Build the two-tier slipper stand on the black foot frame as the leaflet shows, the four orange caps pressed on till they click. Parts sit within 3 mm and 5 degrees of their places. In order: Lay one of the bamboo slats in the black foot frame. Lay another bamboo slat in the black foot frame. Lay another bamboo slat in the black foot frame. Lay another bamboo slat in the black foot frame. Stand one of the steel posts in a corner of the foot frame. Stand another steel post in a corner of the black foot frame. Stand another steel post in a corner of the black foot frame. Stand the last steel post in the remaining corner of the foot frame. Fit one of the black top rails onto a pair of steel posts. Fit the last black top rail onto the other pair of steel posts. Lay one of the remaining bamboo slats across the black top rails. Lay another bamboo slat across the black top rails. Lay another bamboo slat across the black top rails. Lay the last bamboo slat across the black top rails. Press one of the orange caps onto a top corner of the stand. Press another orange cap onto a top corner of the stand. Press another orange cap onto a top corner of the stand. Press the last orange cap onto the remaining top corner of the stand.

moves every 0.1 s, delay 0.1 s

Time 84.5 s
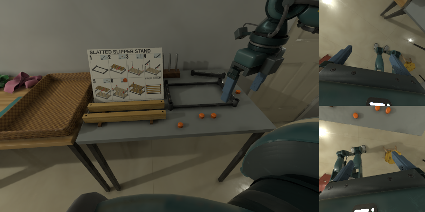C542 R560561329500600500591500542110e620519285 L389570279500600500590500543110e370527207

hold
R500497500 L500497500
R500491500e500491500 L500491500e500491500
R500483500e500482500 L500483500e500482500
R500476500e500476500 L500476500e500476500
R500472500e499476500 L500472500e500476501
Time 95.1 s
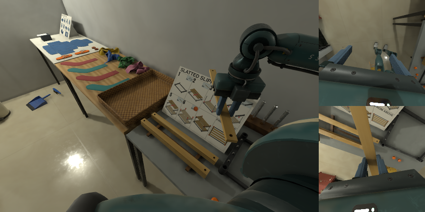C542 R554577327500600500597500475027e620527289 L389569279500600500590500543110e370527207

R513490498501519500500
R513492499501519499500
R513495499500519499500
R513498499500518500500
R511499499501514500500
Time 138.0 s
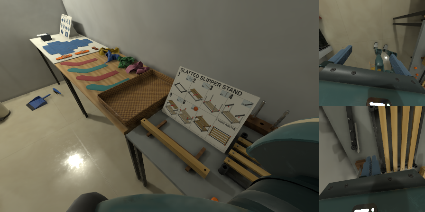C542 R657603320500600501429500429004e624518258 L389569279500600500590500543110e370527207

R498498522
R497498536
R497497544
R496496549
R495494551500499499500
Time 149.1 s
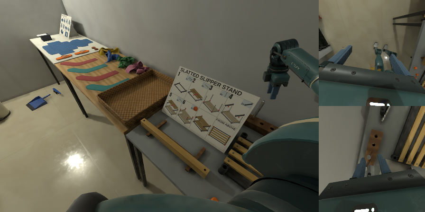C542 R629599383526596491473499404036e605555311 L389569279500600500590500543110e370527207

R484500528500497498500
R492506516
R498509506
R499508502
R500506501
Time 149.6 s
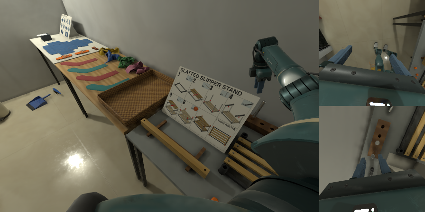C542 R625602389528596492474499403036e596555319 L389569279500600500590500543110e370527207

hold
hold
hold
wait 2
R499512499
R499524499500500499500
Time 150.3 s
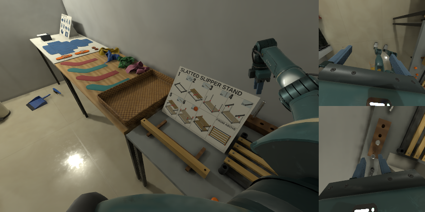C542 R625603389528596492475500403036e596556319 L389569279500600500590500543110e370527207

R499533499
R500534500
R500531500
R500525500
R500515500
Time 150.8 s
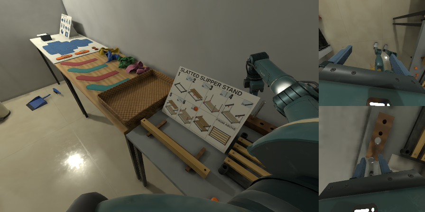C542 R625619389529595492474500403036e593561319 L389569279500600500590500543110e370527207

hold
hold
R500499500500500500471
hold
hold
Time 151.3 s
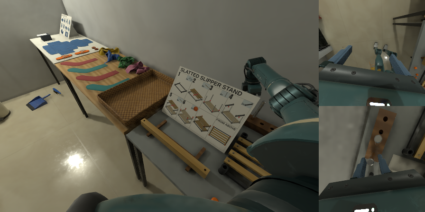C542 R625621389529595492475500403021e593562320 L389569279500600500590500543110e370527207

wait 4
R500500500
hold
hold
R500489500
R500477500
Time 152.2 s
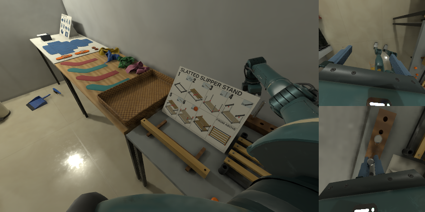C542 R625621388529595492475500403015e593561319 L389569279500600500590500543110e370527207

R500469500
R499468499
R496472498501504500500
R493478496503509500500
R490482494504513501500
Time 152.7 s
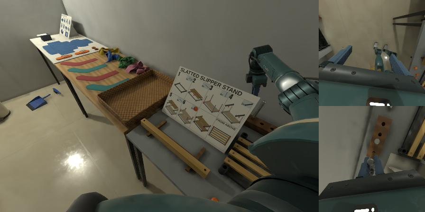C542 R624606388529596493469502405015e598557317 L389569279500600500590500543110e370527207

R489482492505516501500e510500492
R490484492506518501500e509502492
R493486491506519501500
R494488490506519502500
R495489489506518502500
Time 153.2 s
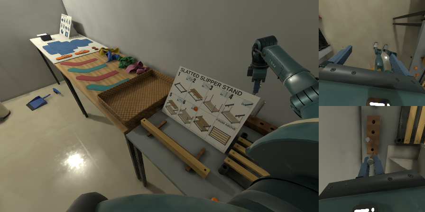C542 R619598384525597494444510418015e603557313 L389569279500600500590500543110e370527207

R496490489506518503500
R498491489505518503500
R498492489505519503500
R499493489505519503500
R500493489505519503500
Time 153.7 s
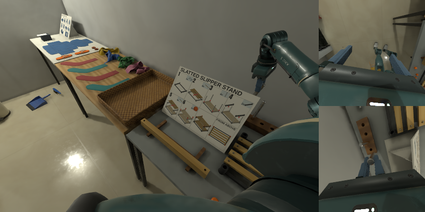C542 R618593379520598496420514442015e610555306 L389569279500600500590500543110e370527207

R500493489504519503500
R500494489504518503500
R501495489504518503500
R502496489504519503500
R502496489504519504500
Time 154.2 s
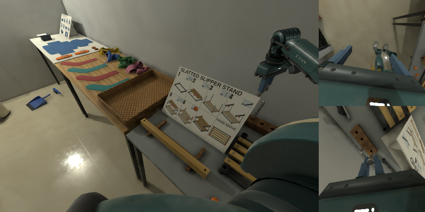C542 R619590372513599499404513477015e616548299 L389569279500600500590500543110e370527207

R501497489503519504500
R500496489503519504500
R501497489503519504500
R503497489503519504500
R503498489502519504500
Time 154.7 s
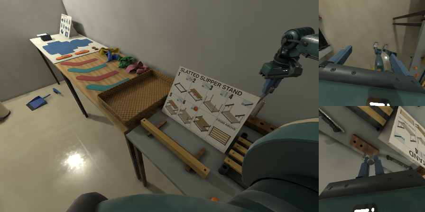C542 R619589368508600501401508508015e619528291 L389569279500600500590500543110e370527207

R503499490502517504500
R502499492502514503500
R501499495501510502500
R501499497500505501500
hold
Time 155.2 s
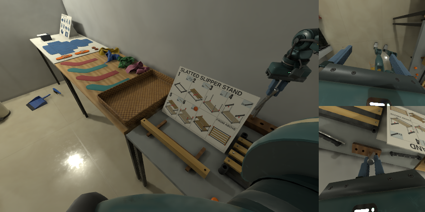C542 R620588364503600503405502532015e619522288 L389569279500600500590500543110e370527207

hold
R500500500500500500500
R500500500500501500500
R500500498500504501500
R500500496501508502500
R501499494501512503500
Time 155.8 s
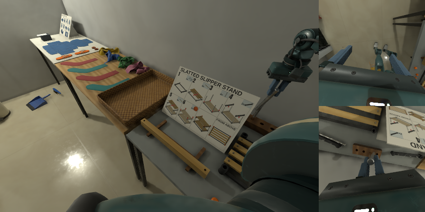C542 R620588363502600503407501536015e619521287 L389569279500600500590500543110e370527207

R502499493501515503500
R502500492501517504500
R502500491501518504500
R502500491501519504500
R501500492501518504500
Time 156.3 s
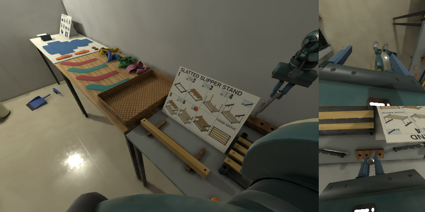C542 R621588359497600505421494561015e620516282 L389569279500600500590500543110e370527207

R501501493500518505500
R501501493500518505500
R500502493500518504500
R500502493500518504500
R499502494499518505500
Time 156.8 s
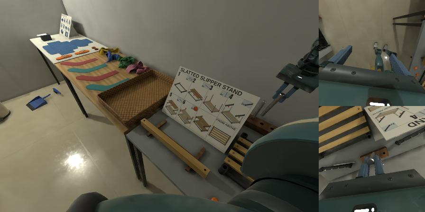C542 R622589356491599508446488583015e620513279 L389569279500600500590500543110e370527207

R499503495499518505500
R499503495499518505500
R498503495499518505500
R497504496498518505500
R496505496498518505500
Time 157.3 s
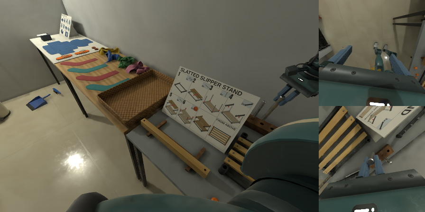C542 R621590353485598510476486596015e619511277 L389569279500600500590500543110e370527207

R496505497498518505500
R496504497498518505500
R494505498497518505500
R493506498497518504500
R492507499497518504500
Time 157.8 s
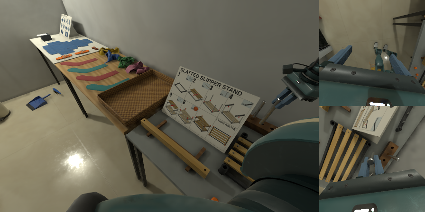C542 R618593352480597512510490599015e619510277 L389569279500600500590500543110e370527207

R492507500497517505500
R490508501497517505500
R488509502497517505500
R488509503497515504500
R489509503498512503500
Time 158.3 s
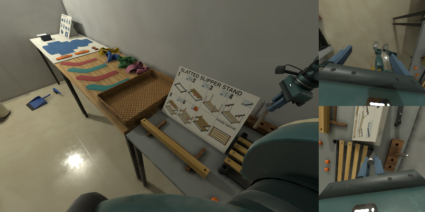C542 R613598352475596514543498590015e618509279 L389569279500600500590500543110e370527207

R493511502498507502500
R497512501499504501500
R499510500
R500507500
R500504500
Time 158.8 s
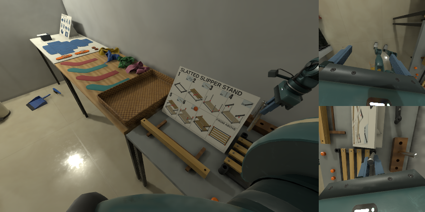C542 R611603353475596514549500587015e618511281 L389569279500600500590500543110e370527207

hold
hold
hold
hold
R500510500e503508501
R500519501
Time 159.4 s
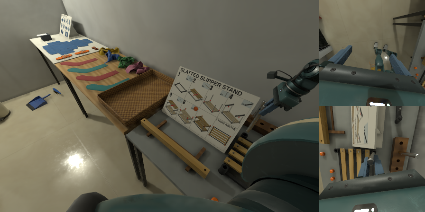C542 R611605353475596514549500587015e619513281 L389569279500600500590500543110e370527207

R499522501
R500518500
R500515499
R500514500
R500514500
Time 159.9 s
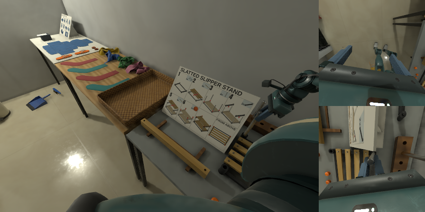C542 R611614353475596515549500587015e620518284 L389569279500600500590500543110e370527207

R500513500
hold
hold
R500501499500500500500
hold
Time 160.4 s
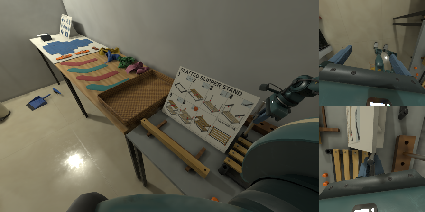C542 R611617353475596515549500587015e620520285 L389570279500600500590500543110e370527207

hold
R500501500
hold
hold
R500501500500500500521
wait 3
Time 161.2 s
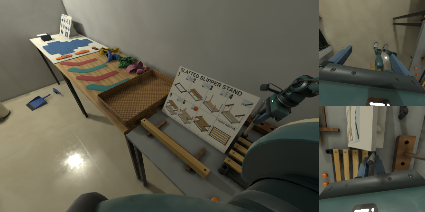C542 R611617353474595515549500587033e620520285 L389569279500600500590500543110e370527207

hold
hold
R501494499
R504484497
R506476496
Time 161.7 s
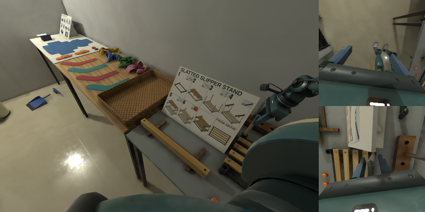C542 R611616353474596515549500587036e620518284 L389569279500600500590500543110e370527207

R507474496
R509477500500501500500
R512482506500503501500
R517483517501505502500
R521481529502507503500
